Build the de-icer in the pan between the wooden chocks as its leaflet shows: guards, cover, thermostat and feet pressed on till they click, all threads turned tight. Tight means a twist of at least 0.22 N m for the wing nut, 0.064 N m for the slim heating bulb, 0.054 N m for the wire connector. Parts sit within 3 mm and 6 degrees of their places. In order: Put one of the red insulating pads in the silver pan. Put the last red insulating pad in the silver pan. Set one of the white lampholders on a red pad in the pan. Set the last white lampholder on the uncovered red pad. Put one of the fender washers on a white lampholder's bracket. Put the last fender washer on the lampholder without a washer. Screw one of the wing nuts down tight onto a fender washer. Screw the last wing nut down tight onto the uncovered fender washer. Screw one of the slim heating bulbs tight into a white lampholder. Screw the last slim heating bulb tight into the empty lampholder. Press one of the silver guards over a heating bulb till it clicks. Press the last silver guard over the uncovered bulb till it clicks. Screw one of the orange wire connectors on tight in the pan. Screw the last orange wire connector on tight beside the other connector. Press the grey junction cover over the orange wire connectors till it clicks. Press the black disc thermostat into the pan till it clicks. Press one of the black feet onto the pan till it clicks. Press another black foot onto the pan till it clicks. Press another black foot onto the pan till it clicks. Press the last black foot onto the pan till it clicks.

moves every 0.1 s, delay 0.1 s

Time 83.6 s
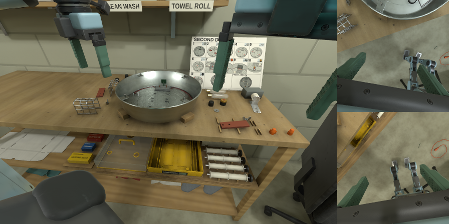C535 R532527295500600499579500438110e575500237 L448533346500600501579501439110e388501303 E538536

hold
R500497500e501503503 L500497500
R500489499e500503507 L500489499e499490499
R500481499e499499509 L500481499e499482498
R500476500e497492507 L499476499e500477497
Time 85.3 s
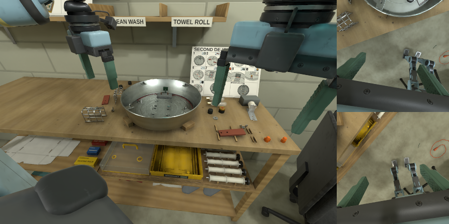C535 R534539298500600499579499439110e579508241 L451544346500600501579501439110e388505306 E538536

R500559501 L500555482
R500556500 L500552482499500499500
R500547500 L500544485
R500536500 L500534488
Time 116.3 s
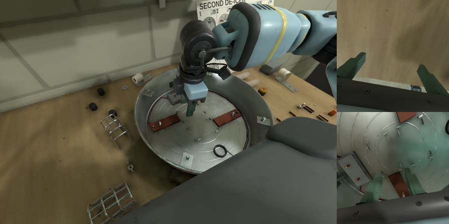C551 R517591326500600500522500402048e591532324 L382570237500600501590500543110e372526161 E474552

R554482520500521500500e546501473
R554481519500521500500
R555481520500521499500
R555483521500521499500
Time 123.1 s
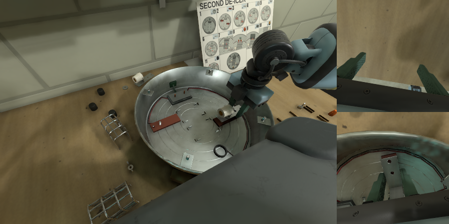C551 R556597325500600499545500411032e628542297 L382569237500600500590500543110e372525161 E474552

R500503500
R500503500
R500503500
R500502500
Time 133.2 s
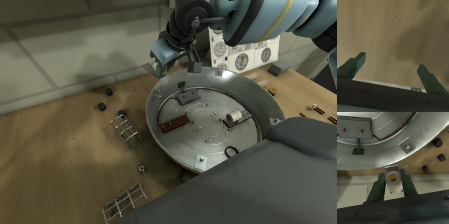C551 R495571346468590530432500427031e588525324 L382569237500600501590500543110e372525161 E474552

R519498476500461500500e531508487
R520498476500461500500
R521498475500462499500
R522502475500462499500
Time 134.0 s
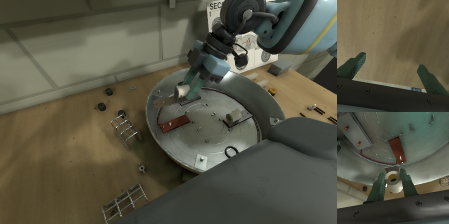C551 R513577325459590485535500406031e609535315 L382569237500600501590500543110e372525161 E474552

R507537493500494500500e506510496
R504522496e502507498
hold
hold
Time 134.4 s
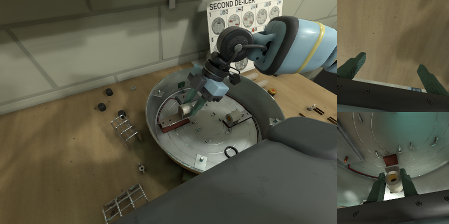C551 R515590322460590481543500410031e612540313 L382570237500600500590500543110e372525161 E474552

hold
R500503500
R500506501
R501505501
R501503500
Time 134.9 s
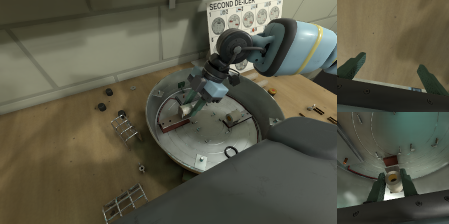C551 R516592322460590481543500410031e612541313 L382570237500600500590500543110e372525161 E474552

R500504500
R500504500
R500503500
hold
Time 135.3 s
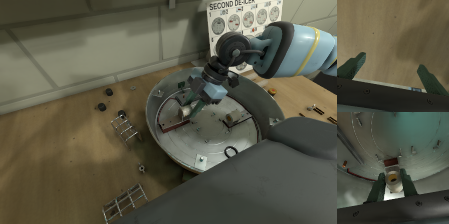C551 R516593323460590481543500410031e612541313 L382570237500600500590500543110e372525161 E474552

hold
hold
R500503500
R500505500
R500505500
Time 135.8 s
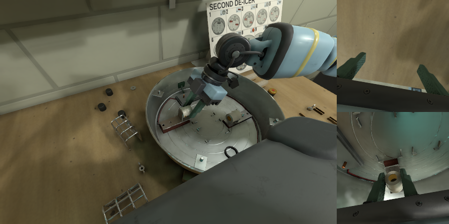C551 R516594323460590481543500410031e612542313 L382570237500600500590500543110e372525161 E474552

R500505500
hold
R500502500500499499500
hold
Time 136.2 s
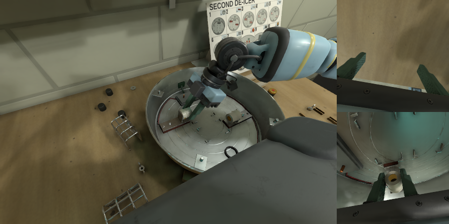C551 R516596322460590481543500410031e612542313 L382570237500600500590500543110e372525161 E474552

R500500500500500500500
hold
hold
R500500500500500500511
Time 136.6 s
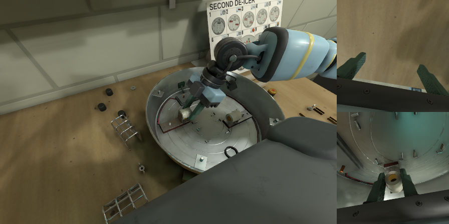C551 R516597323461590481544500410031e612542313 L382570237500600500590500543110e372525161 E474552

hold
hold
hold
R500489500
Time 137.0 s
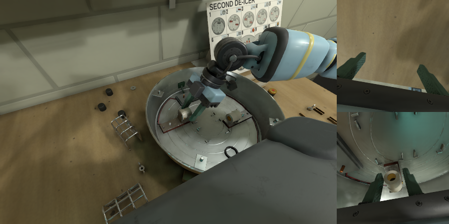C551 R516597323461590481544500410042e612542313 L382570237500600500590500543110e372525161 E474552

R500468500
R495457503
R485460509e484485511
R471472519e469484519
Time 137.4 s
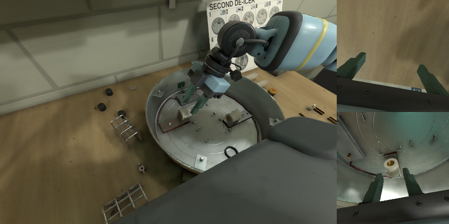C551 R515585323461590481543500410042e611539314 L382570237500600501590500543110e372525161 E474552

R458484529
R453492533501492498500
R457498531504480494500
R463500527507471491500
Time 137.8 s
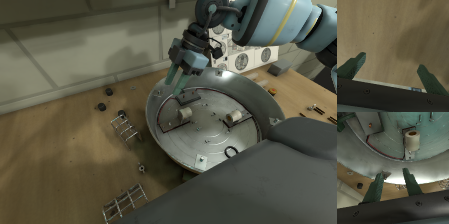C551 R499576335463591479548499412042e593534324 L382569237500600500590500543110e372525161 E474552

R469502523510466491500
R473503522512463492500
R474504522512463493500e443492500
R473509523513463494500e447493496
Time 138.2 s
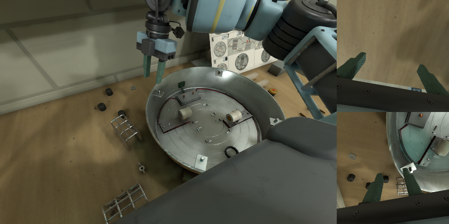C551 R484576346486597479584500446042e564531329 L382569237500600500590500543110e372525161 E474552

R472518525515463496500
R471524525515463498500
R470527525515463500500
R472528524513466502500
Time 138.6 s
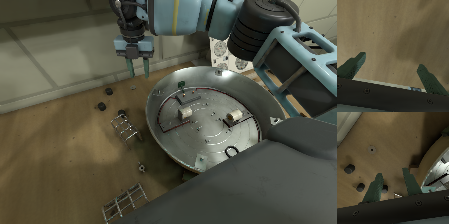C551 R472583356500600495600500499042e543531327 L382569237500600500590500543110e372525161 E474552

R476528521511471503500
R483522514508480503500
R492511506505491501500
R499503502
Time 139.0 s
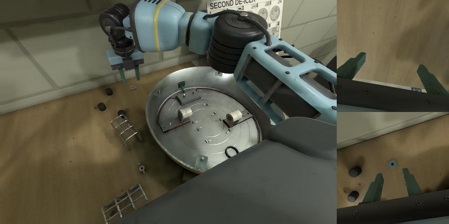C551 R461593364496599509591500541042e533536325 L382569237500600500590500543110e372525161 E474552

hold
hold
hold
R501510501499499501500
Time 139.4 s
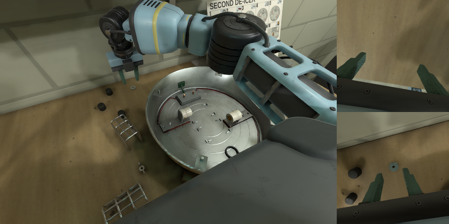C551 R461594365495599511591499542042e533537325 L382569237500600500590500543110e372525161 E474552

R501520502
R501522502
R500517501
R500512500
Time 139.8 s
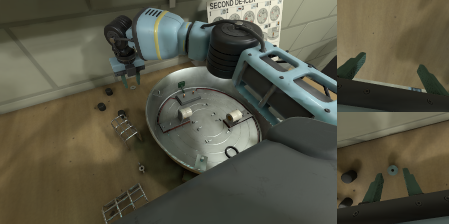C551 R461601365494599511590501543042e534540325 L382569237500600500590500543110e372525161 E474552

R500508500
R500504500
hold
hold
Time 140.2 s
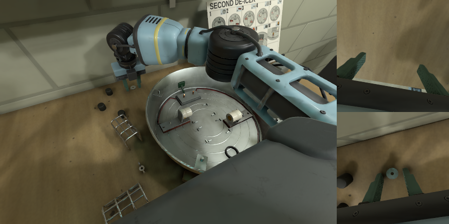C551 R461604365494599511590501543042e533542325 L382569237500600501590500543110e372525161 E474552

R500501500500500500460
R500501500500500500460
R500501499500500500463
R499501499
hold
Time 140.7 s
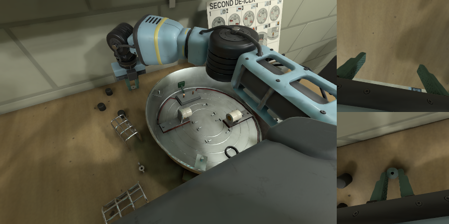C551 R462604365495599511590500543022e533542325 L382569237500600500590500543110e372525161 E474552

hold
R512484501500510500500
R526468501500520500500
R537460500500528501500
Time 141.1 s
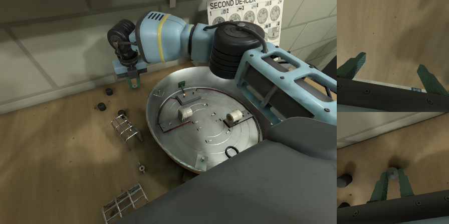C551 R465600365496599512594500533022e536541326 L382569237500600500590500543110e372525161 E474552

R542462498499534500500
R541464496499537500500e534474503
R538467493499538500500e532478501
R535473490499538500500e529483499
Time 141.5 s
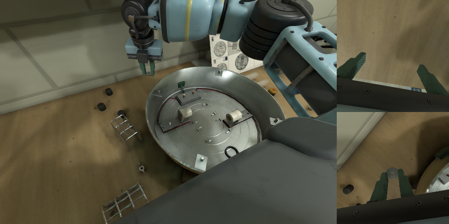C551 R482584364501599512598501482022e552530329 L382569237500600501590500543110e372525161 E474552

R532480487500537500500
R529489484500537499500
R525496482499537499500
R522500480499537500500
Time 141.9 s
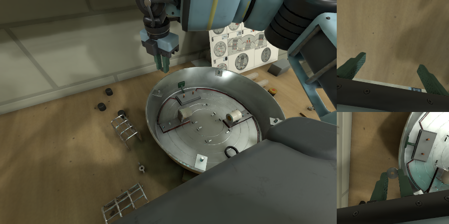C551 R496577358508599510573501432022e564525328 L382569237500600501590500543110e372525161 E474552

R519501476499537500500
R516503467499534500500
R512506458500529500500e517496497
R507510450500518500500e512498498
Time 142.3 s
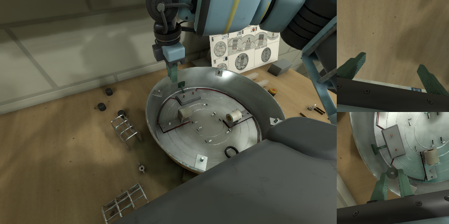C551 R504578345512599504528500404022e572524327 L382569237500600500590500543110e372525161 E474552

R501514445e504499499
R496521448
R492526456
R493530470
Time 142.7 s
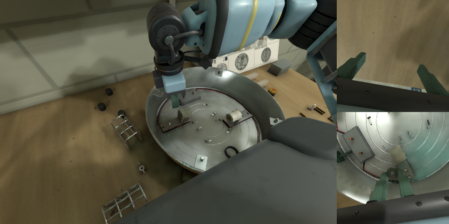C551 R504585322512599503518501402022e575524327 L382569237500600500590500543110e372525161 E474552

R496531484
R498520493
hold
R499500500
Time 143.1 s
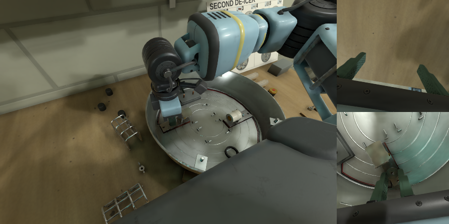C551 R502595315512599502518500402022e571529328 L382569237500600500590500543110e372525161 E474552

hold
R499500500
R496501500
R492502500
R494503500
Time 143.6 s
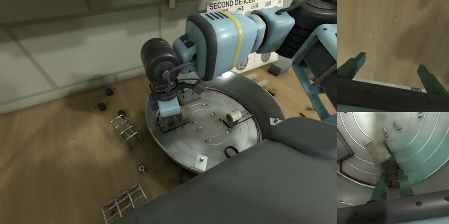C551 R501595315512599502518500402022e570530329 L382569237500600500590500543110e372525161 E474552

R498503500
R500502500
R500502500
R500502500
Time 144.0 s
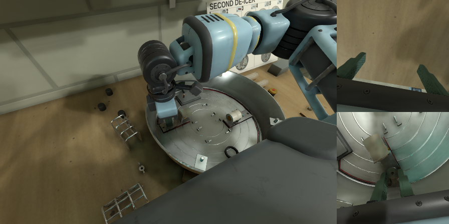C551 R500597316512599502518500402022e568530329 L382569237500600500590500543110e372525161 E474552

R500503500
R500504500
R500504500
R500502500
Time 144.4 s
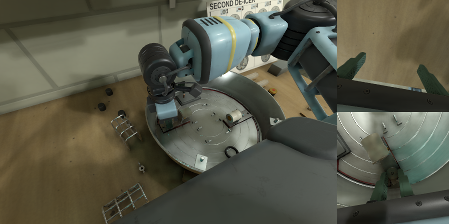C551 R500598315512599502518500402022e568531329 L382569237500600500590500543110e372525161 E474552

R500501500
hold
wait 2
R500502500
R500503500
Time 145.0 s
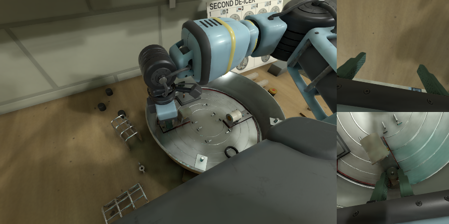C551 R500599315512599502518500402022e568531329 L382569237500600500590500543110e372525161 E474552

R500504500
R500503500
R500502500
hold
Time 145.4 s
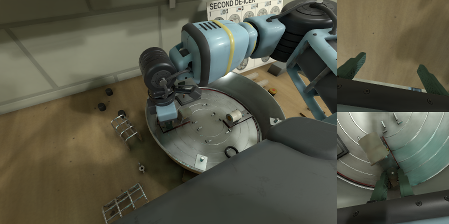C551 R500600316512599502518500402022e568532329 L382569237500600500590500543110e372525161 E474552

R500501500
hold
hold
hold
R500500500500501500511
